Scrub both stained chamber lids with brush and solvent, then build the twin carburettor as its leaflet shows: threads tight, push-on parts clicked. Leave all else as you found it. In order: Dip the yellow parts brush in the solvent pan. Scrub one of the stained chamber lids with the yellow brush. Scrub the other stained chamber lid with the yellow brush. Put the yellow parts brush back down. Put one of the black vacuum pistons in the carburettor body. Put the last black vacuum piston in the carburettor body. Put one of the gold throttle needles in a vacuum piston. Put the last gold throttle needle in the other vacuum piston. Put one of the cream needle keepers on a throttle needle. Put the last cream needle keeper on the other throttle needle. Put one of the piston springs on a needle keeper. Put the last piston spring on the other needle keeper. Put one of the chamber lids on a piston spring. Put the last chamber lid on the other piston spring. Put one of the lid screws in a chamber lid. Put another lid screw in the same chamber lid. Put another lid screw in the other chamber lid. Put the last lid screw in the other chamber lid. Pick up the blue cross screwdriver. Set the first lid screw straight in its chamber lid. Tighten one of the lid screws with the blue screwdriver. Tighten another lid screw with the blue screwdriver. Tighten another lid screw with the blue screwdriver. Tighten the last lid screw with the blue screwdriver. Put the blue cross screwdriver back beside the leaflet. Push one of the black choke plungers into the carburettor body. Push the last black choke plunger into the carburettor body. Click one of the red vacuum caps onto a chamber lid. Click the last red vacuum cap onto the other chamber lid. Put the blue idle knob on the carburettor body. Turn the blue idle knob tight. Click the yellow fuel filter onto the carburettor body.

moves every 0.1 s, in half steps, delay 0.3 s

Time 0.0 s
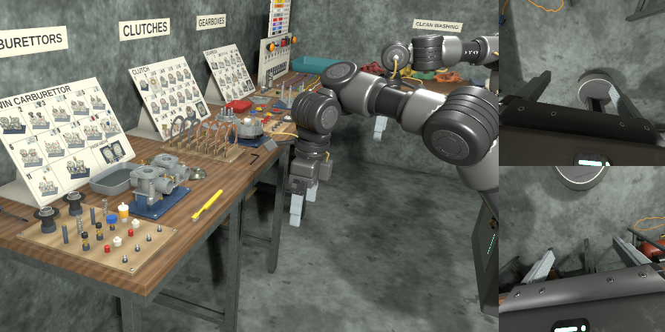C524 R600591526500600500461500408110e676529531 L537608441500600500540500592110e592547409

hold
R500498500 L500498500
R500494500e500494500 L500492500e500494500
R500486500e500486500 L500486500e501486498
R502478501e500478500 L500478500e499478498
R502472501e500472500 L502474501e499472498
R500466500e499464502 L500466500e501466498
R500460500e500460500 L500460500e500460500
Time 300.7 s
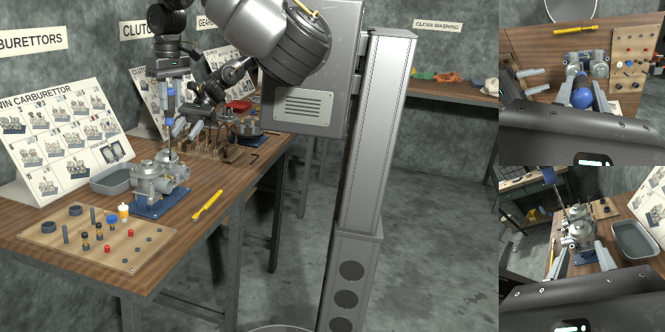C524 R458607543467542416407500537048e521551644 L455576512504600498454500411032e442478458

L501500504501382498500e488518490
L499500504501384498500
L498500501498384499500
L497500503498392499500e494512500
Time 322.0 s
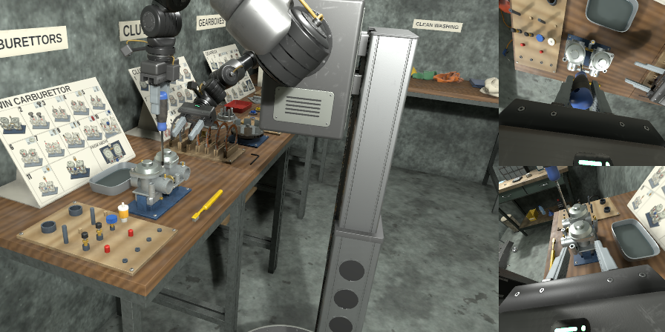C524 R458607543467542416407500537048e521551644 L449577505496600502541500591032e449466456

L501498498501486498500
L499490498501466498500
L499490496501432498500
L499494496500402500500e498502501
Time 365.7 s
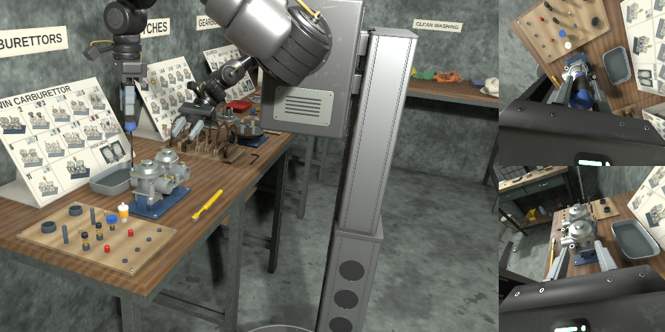C524 R458607543467542416407500537048e521551644 L431576495497600497434500575032e441473444

L506500500500382500500
L506498500500384500500
L506500502500382500500
L506500502500384500500e490518491
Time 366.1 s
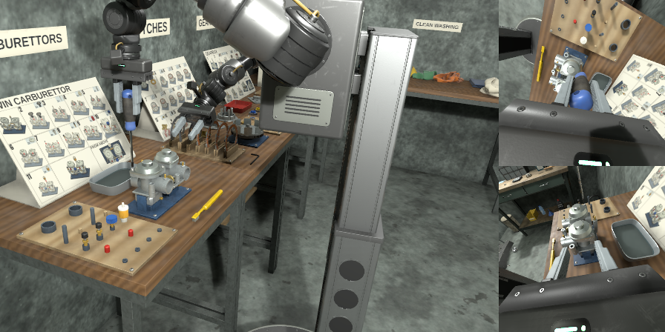C524 R457607543467542416407500537048e521551644 L432576494500600496400500500032e439477442

L505500504500382500500
L505500504500384500500
L503500505500382500500
L501500504500382500500e491518489
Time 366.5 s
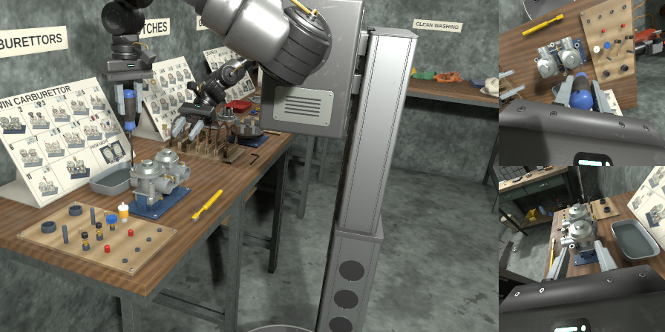C524 R457607543467542416407500537048e521551644 L433576495503600497435500424032e436481440

L500498506500384500500
L500500506500382500500
L498500506500382500500
L497500503501382498500e496512493
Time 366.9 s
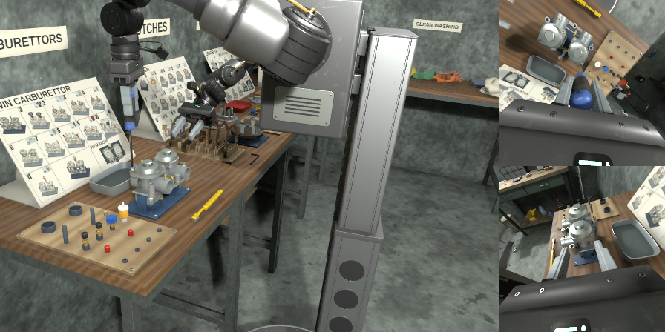C524 R457607543467542416407500537048e521551644 L434576496504600501515500401032e434486437

L497500503501384498500e505490497
L495498503500382500500
L495498503500390500500
L498504499500430500500
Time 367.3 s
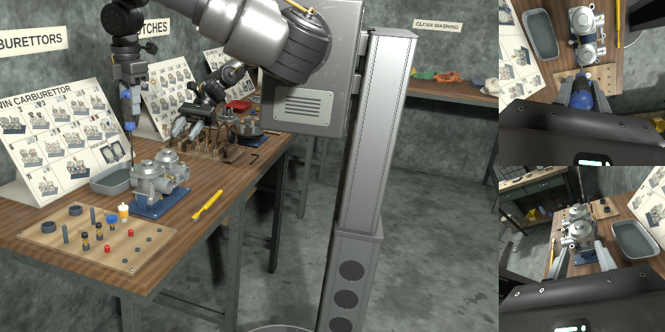C524 R457607543467542416407500537048e521551644 L433576497503600504584500446032e433488436

L498508499500482500500
L502506499500544500500e503492505
L505504497500592500500
L507502498500614500500
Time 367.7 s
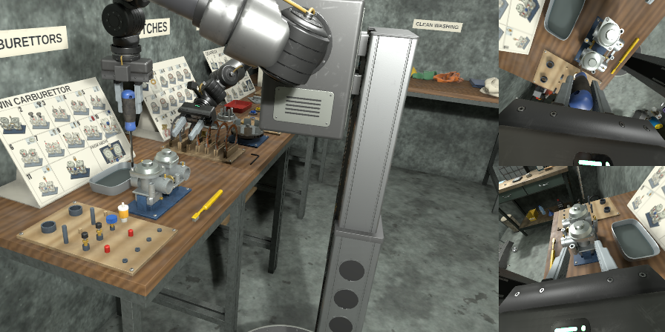C524 R457607543467542416407500537048e521551644 L432577497500600505600500494032e433490435

L505504497500620500500e507484510
L506504495500622500500
L504504495500620500500
L504504495500620500500
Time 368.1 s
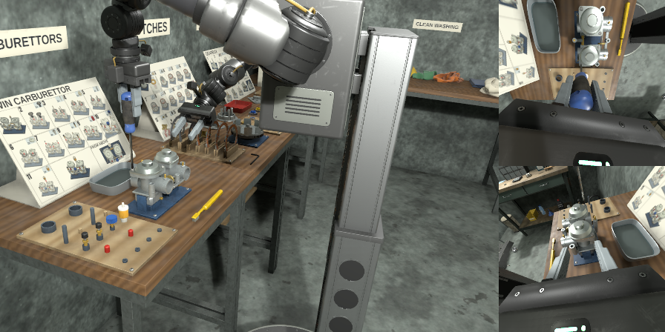C524 R458607543467542416407500537048e521551644 L433578497503600503569500427032e434487437

L502506494501622498500
L500506494501620498500
L500504494501618498500
L497504495500620500500
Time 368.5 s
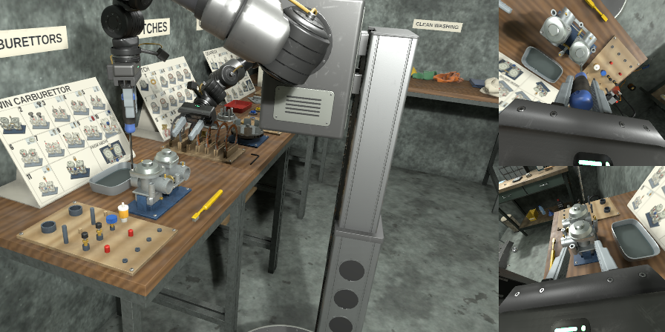C524 R458607543467542416407500537048e521551644 L434578496504600500487500401032e435483439

L497504495500620500500
L497504497500620500500e514478515
L494504498500622500500
L494504500500620500500
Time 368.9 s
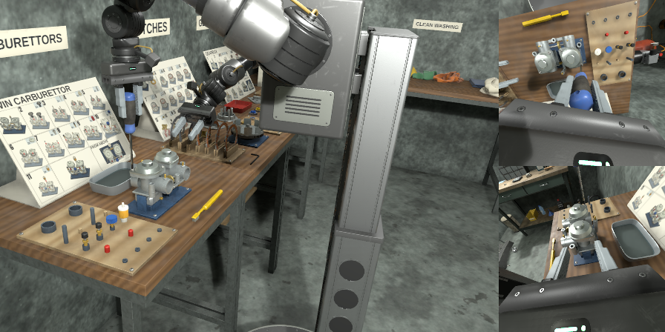C524 R458607543467542416407500537048e521551644 L433578495502600497416500445032e437480442

L494504500501620498500
L495504503500622500500e513482512
L495504503500622500500
L496504505500620500500
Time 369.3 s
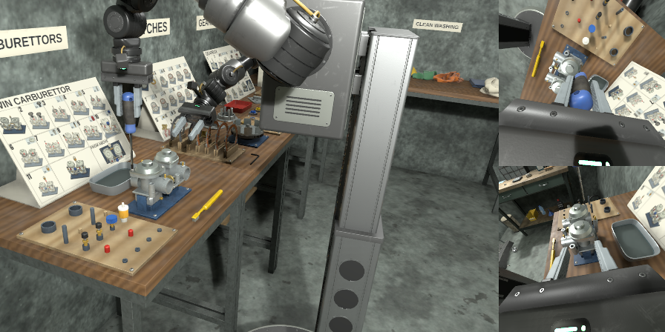C524 R458607543467542416407500537048e521551644 L432578495499600496404500530032e440476444

L496504505500620500500
L498504506500620500500e510484507
L500504506500614500500
L501504504500572500500
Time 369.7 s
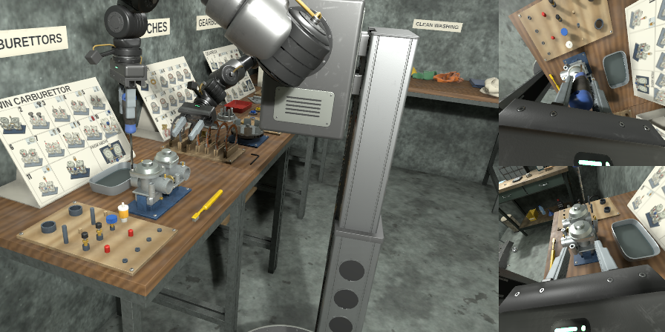C524 R458607543467542416407500537048e521551644 L431578495496600498462500593032e443472446

hold
L500504500501504498500
hold
hold
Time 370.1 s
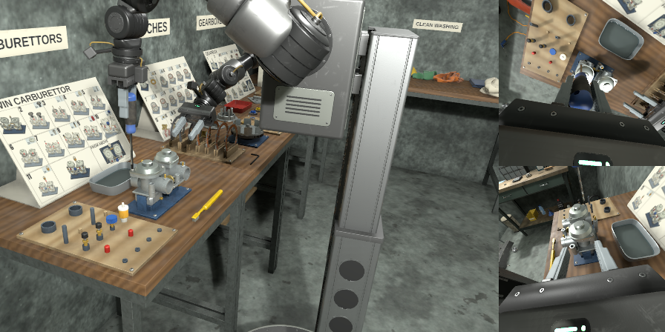C524 R458607543467542416407500537048e521551644 L431578496495600501516500599032e444470446

L501496498500484500500
L501490498500466500500
L501490496500432500500
L501494496500402500500
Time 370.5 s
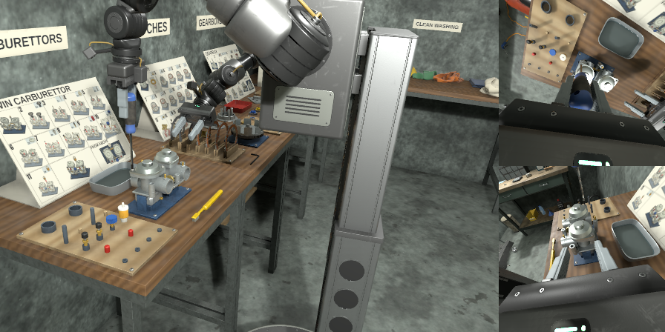C524 R458607543467542416407500537048e521551644 L431578496495600501512500599032e444470446

L502498494500388500500e492512498
L502500494500384500500
L506500495500382500500
L505500497500384500500e489516495
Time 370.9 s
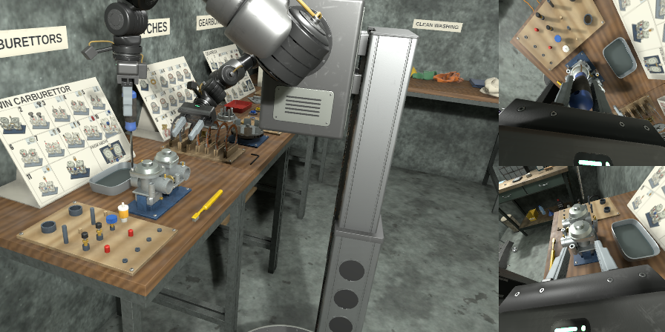C524 R458607543467542416407500537048e521551644 L431576495496600498451500587032e443471445

L505500497500382500500
L507500498500384500500
L506500500500384500500e488518490
L506500502500382500500
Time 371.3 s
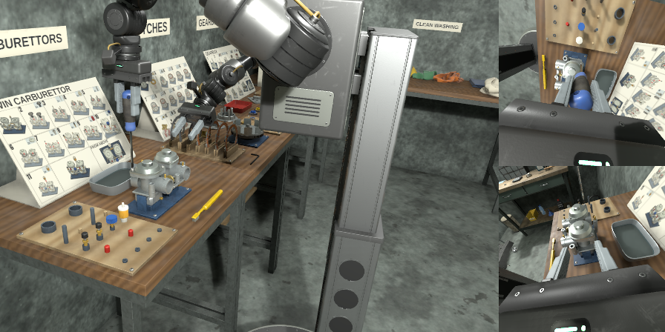C524 R457607543467542416407500537048e521551644 L432577495499600496402500520032e441475444

L505498504500382500500
L505500504500384500500
L505500504500382500500e489518486
L503500505500382500500
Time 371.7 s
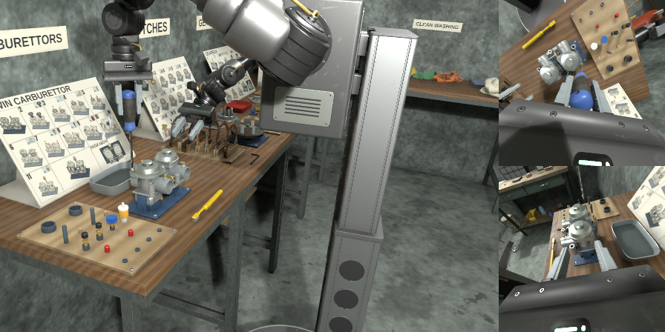C524 R457607543467542416407500537048e521551644 L433576495503600497420500439032e438479441

L503498505500384500500
L500500506500384500500
L498500506500384500500e492516491
L498500506500382500500
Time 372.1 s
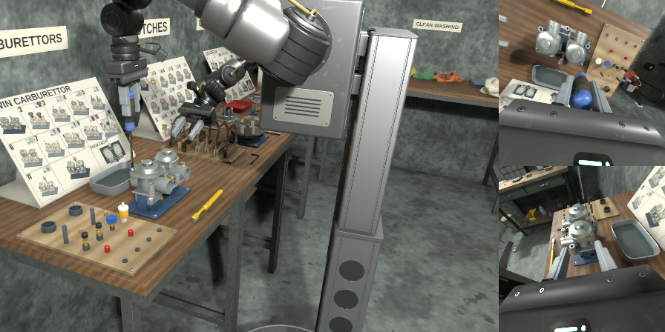C524 R457607543467542416407500537048e521551644 L434576496504600500494500400032e435484438

L499500504500382500500
L497500503500384500500
L495500503500382500500e497508497
L495500503501390498500e506488502
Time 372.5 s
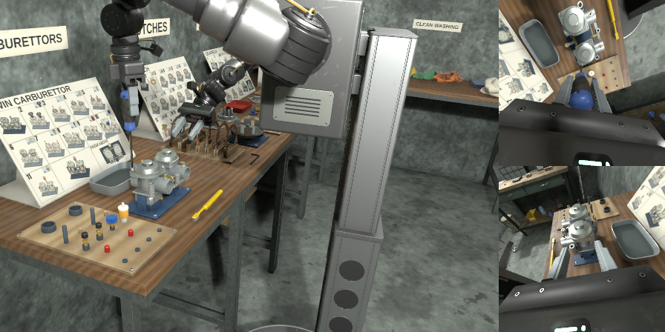C524 R457607543467542416407500537048e521551644 L433577497503600503571500430032e433488436

L498502501501430498500
L500504500500482500500
L502506499500544500500
L503506497500592500500e505488506
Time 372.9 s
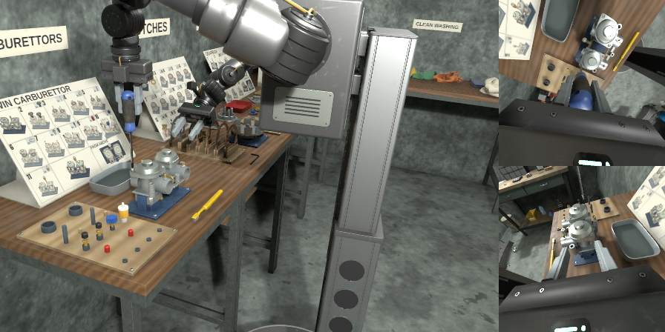C524 R457607543467542416407500537048e521551644 L432577498501600505600500494032e433488436

L505506497500616500500
L507504496500620500500
L506504495500620500500
L504506495500622500500
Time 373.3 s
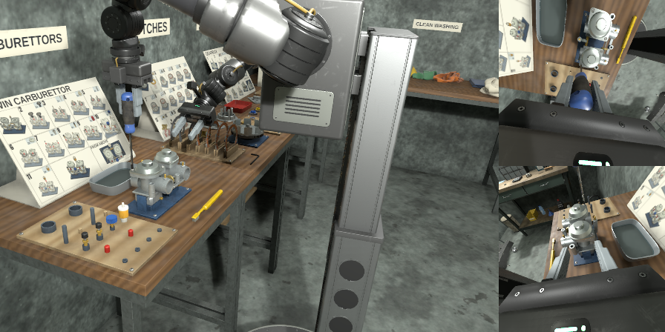C524 R457607543467542416407500537048e521551644 L433578497503600504583500444032e434486437

L502506494500622500500
L502506494501620498500
L500506494501620498500
L500506494500622500500e512480516
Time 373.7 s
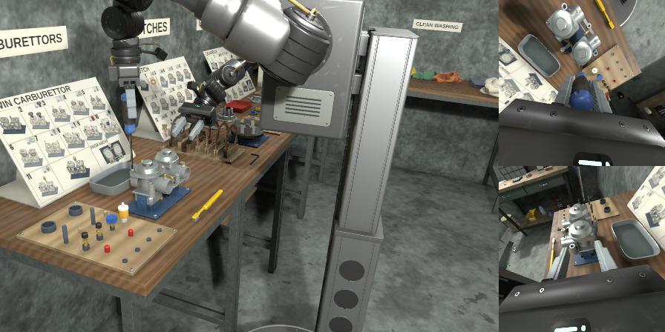C524 R458607543467542416407500537048e521551644 L434578496504600500509500400032e435483439

L497506495500620500500
L497506497500620500500
L495506496499618498500e512482516
L494506498501622498500
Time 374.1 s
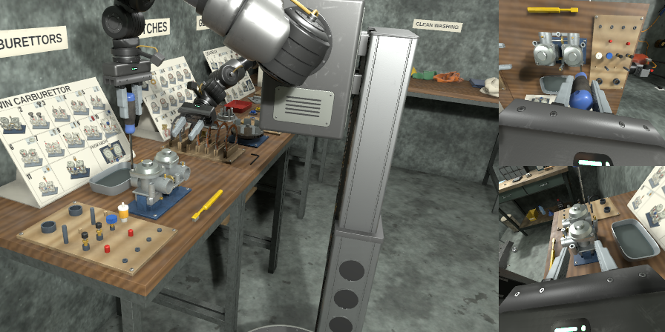C524 R458607543467542416407500537048e521551644 L433578495502600497429500430032e438479442

L494506498501622498500
L496506501500622500500e513482514
L495506503500620500500
L494506505500622500500
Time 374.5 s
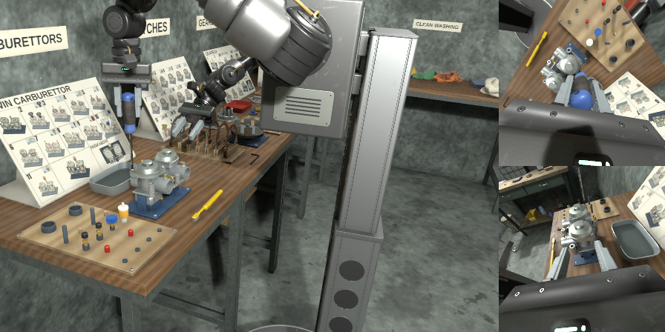C524 R458607543467542416407500537048e521551644 L432578494499600496400500510032e441475444

L496506505499622498500
L496506505501620498500
L498506506501620498500
L501506504500612500500
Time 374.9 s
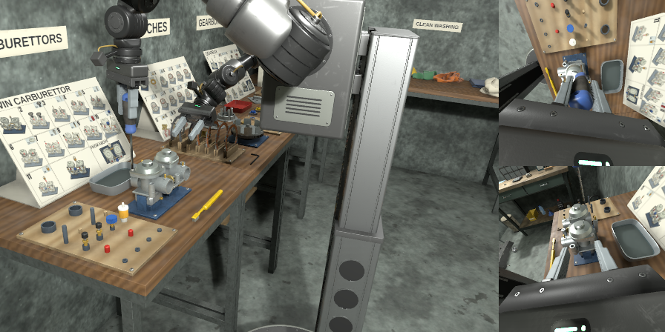C524 R458607543467542416407500537048e521551644 L431578495496600497444500583032e443471447

L501506502500570500500
L499506502501528498500
hold
L500506500
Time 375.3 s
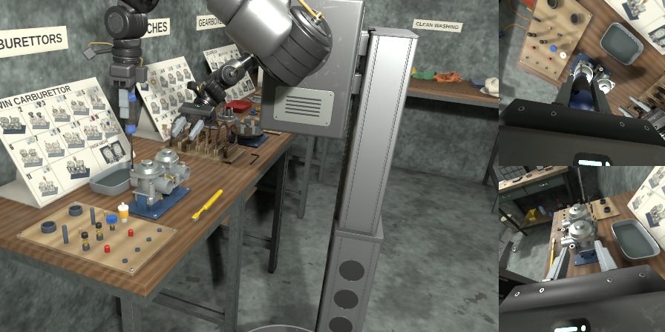C524 R458607543467542416407500537048e521551644 L431578496495600501514500599032e445469447

L501504498500496500500
L501498498500486500500
L501490498500468500500
L501490496501432498500
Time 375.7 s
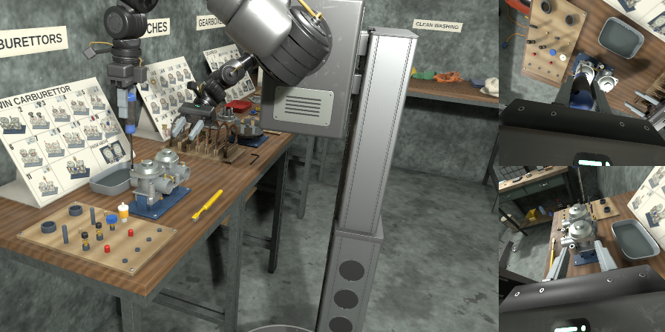C524 R458607543467542416407500537048e521551644 L431578496496600501516500599032e445469447

L502494494500400500500
L502498494500384500500e492512498
L503498497500382500500
L506500495500384500500
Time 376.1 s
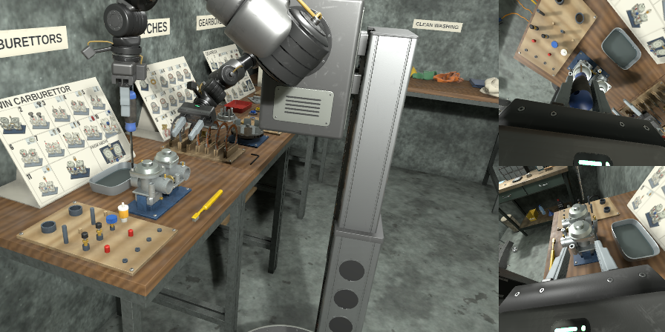C524 R458607543467542416407500537048e521551644 L431577495496600499471500596032e444470446

L506500495500382500500
L505500497500384500500
L506500500500384500500e489516495
L506500500500384500500
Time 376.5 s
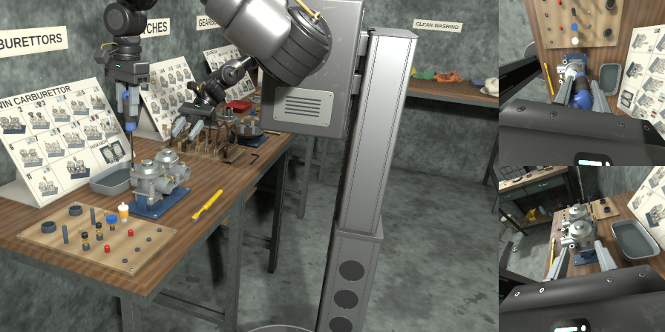C524 R458607543467542416407500537048e521551644 L432577495498600496409500541032e441474444

L506500502500384500500
L506500502500382500500e489520488
L505500504500382500500
L503500503500384500500
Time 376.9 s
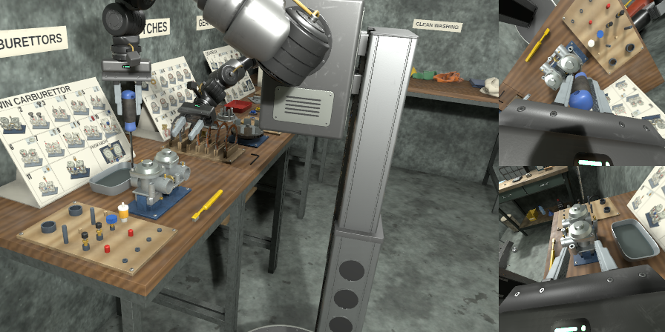C524 R458607543467542416407500537048e521551644 L433577495502600496409500458032e438478442

L503498505500382500500
L502500507500384500500e490518491
L500500506500382500500
L500500506500382500500
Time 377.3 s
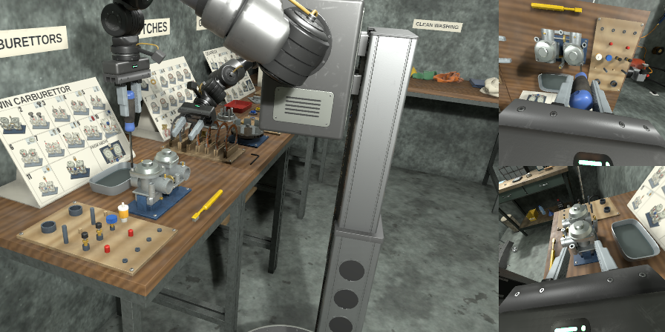C524 R457607543467542416407500537048e521551644 L434577495504600499472500404032e436483439

L499498504501382498500e491518489
L497500503501382498500
L495500503500382500500
L497500503500382500500e495514496
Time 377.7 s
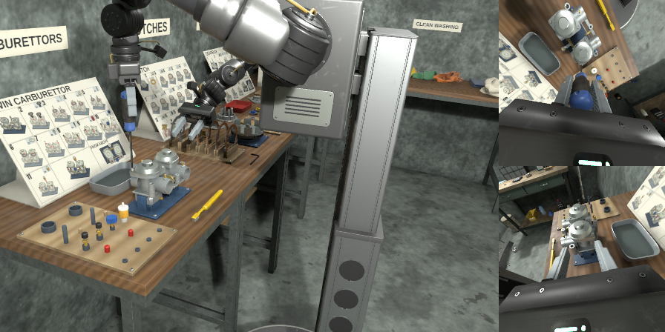C524 R457607543467542416407500537048e521551644 L434577497504600503555500416032e434486437

L495500503500390500500e500502500
L498502501500430500500e505492506
L500506500500480500500
L502506499500544500500e505488506
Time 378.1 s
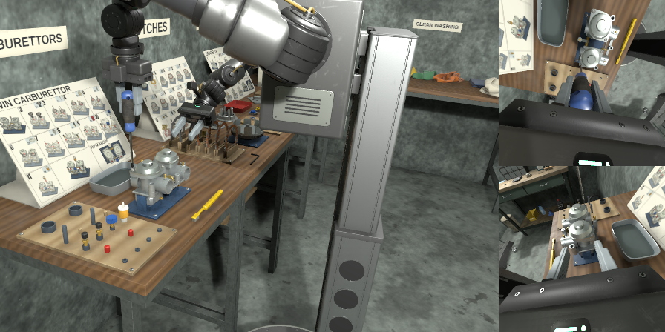C524 R457607543467542416407500537048e521551644 L433577497501600505599500484032e433489436

L505506497500592500500
L505504497500616500500
L505506497500620500500
L506506495500620500500
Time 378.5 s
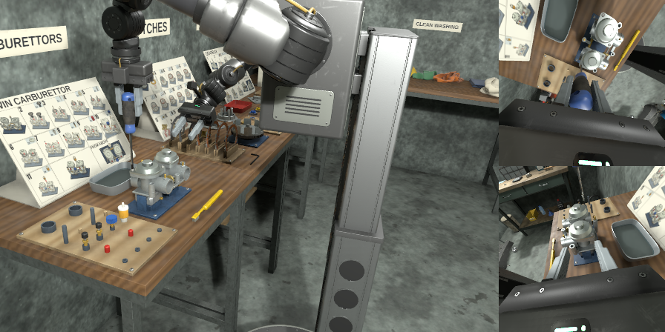C524 R457607543467542416407500537048e521551644 L433578497501600504593500463032e434487437

L504508495500620500500
L502508494500620500500
L500508494500622500500
L500506494500620500500e512480516
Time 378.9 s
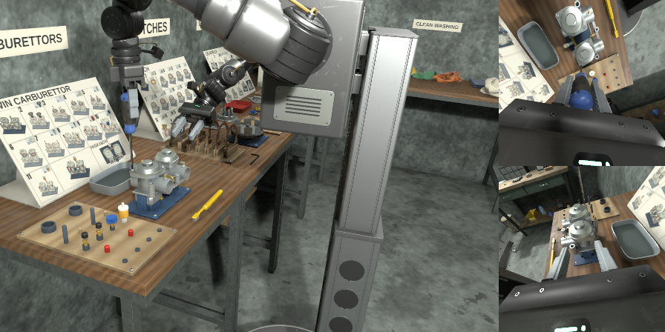C524 R458607543467542416407500537048e521551644 L434578496504600502531500405032e435484438

L497506495500620500500
L497506495500620500500
L495506496500620500500e514480517
L495506496500620500500
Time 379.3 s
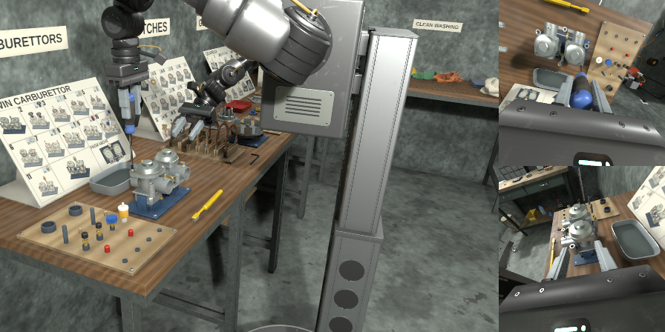C524 R458607543467542416407500537048e521551644 L434578495503600498447500415032e437480441

L494506498500620500500
L494506500500620500500
L493506502501620498500e513482514
L495506503501622498500
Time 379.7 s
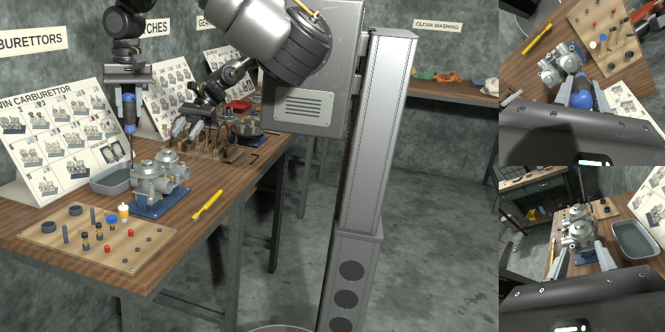C524 R458607543467542416407500537048e521551644 L433578494500600496401500487032e440476444

L497506503500620500500
L498506506500622500500e497504497
L496506505501622498500e489514488
L498506506501622498500
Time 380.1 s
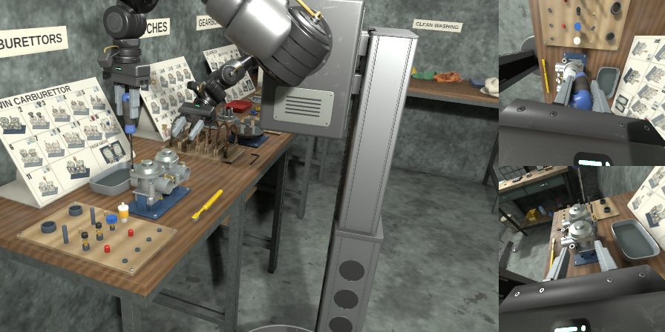C524 R458607543467542416407500537048e521551644 L431578495497600497427500568032e443471447

L499506504501612498500
L501506502500572500500
hold
hold
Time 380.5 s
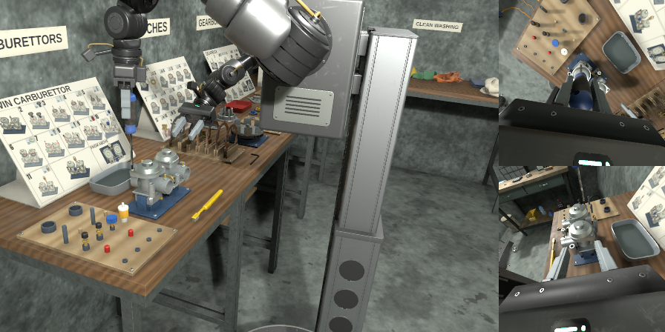C524 R458607543467542416407500537048e521551644 L431578496495600500503500600032e443472445

L500506500501500498500
hold
L500504500501498498500
L501498498501486498500
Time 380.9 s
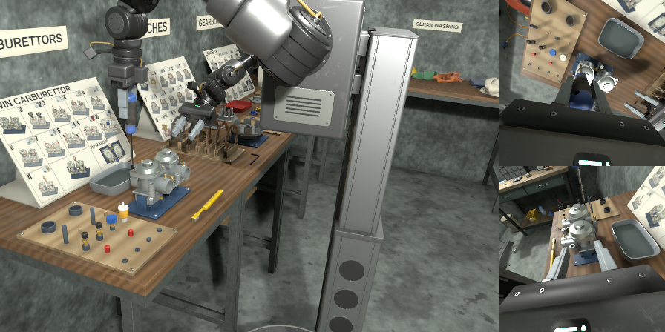C524 R458607543467542416407500537048e521551644 L431578496495600501516500599032e443471445

L501490498500468500500
L501490496500432500500
L502494494500400500500
L504498495500386500500e492512498
